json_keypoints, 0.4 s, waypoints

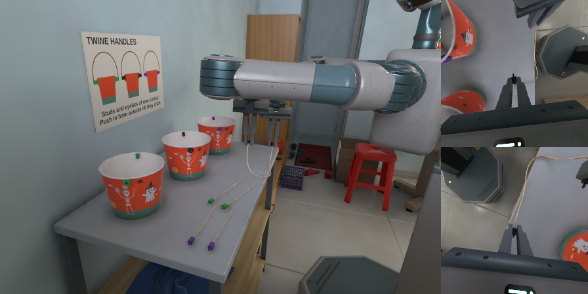R 506 73 67, 0 1 -100, 79 62 0, 12. L 505 244 119, 0 -1 -100, -88 -47 0, 12. Base. Camera -95 1045 470, 64 -68 -35, -72 -69 2
{"right": {"points": [505.6, 72.0, 186.6, 493.2, 62.8, 66.6, 518.4, 82.6, 66.7]}, "left": {"points": [504.3, 245.1, 239.0, 490.4, 236.8, 119.0, 518.7, 251.9, 119.0]}, "base": [0.0, 0.0, 0.000]}

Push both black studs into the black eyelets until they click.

{"right": {"points": [510.0, -3.8, 264.3, 506.8, -13.7, 144.4, 511.7, 6.1, 144.3]}, "left": {"points": [495.5, 181.9, 268.9, 487.5, 176.5, 148.9, 505.1, 186.1, 149.0]}}
